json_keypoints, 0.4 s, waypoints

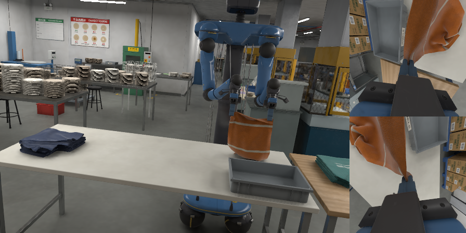R 488 -8 299, 41 -4 -91, 91 -8 41, 4. L 508 219 298, 41 -4 -91, -91 9 -41, 4. Base. Camera 2188 -149 687, -96 -12 -25, -14 99 8
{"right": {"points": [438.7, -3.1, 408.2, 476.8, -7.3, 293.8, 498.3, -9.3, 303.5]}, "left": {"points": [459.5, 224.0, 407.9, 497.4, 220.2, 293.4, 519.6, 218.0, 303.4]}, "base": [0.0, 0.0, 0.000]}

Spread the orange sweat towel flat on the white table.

{"right": {"points": [443.5, -37.7, 453.5, 494.9, -41.3, 344.6, 512.1, -42.3, 354.6]}, "left": {"points": [455.7, 192.8, 452.6, 506.2, 189.5, 343.2, 525.6, 188.3, 354.5]}, "base": [0.0, -0.1, 0.000]}
